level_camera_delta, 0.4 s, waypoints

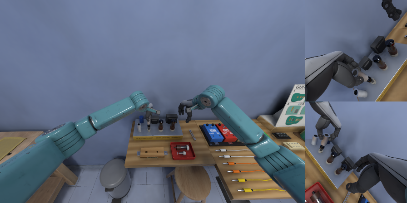R 177 394 419, 0 100 0, -23 0 97, 49, tips 15 15 125, 24 78 125, 6 79 126. L -25 442 460, -1 100 0, -18 0 -98, 18, tips 16 -30 124, 24 -63 125, 7 -64 125. Base. Camera 608, 0 57 82, 100 0 0

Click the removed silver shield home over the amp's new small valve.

R508497497500500500499t500501500m500500500 L500500500500500500485t501489497i499505499m500506498 B500500500
